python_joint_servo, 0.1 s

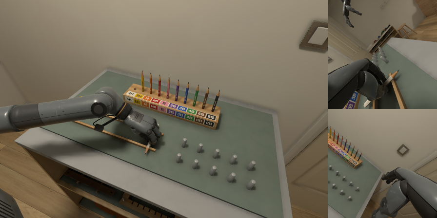R joints 51 92 -31 119 92 -66 22, 565 -279 332, 0 1 -100, 92 38 0, 96, tips 17 -13 122, 29 106 123, 6 107 125, -18 107 121. L joints 0 52 -22 124 70 -48 -40, 481 148 33, 25 -19 -95, -33 91 -26, 7, tips 17 -36 123, 25 -61 124, 6 -58 125, -13 -41 65. Torso joints 643. Base. Camera 209 -131 562, 56 46 -69, 66 -75 4
right.servo_j([0.887, 1.609, -0.547, 2.069, 1.603, -1.155, 0.382])
right.gripper.move(0.096)
right.move_thumb(0.017, -0.013, 0.122)
right.move_index(0.029, 0.106, 0.123)
right.move_middle(0.006, 0.107, 0.125)
right.move_ring(-0.018, 0.107, 0.121)
left.servo_j([0.004, 0.899, -0.377, 2.169, 1.219, -0.834, -0.702])
left.gripper.move(0.007)
left.move_thumb(0.017, -0.036, 0.123)
left.move_index(0.025, -0.061, 0.124)
left.move_middle(0.006, -0.058, 0.125)
left.move_ring(-0.013, -0.041, 0.065)
torso.move(0.643)
base.move(0.000, 0.000, 0.000)

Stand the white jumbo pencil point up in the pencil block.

left.servo_j([0.005, 0.901, -0.375, 2.172, 1.220, -0.837, -0.698])
left.gripper.move(0.000)
left.move_thumb(0.018, -0.047, 0.121)
left.move_index(0.025, -0.056, 0.123)
left.move_middle(0.006, -0.054, 0.123)
left.move_ring(-0.013, -0.041, 0.062)
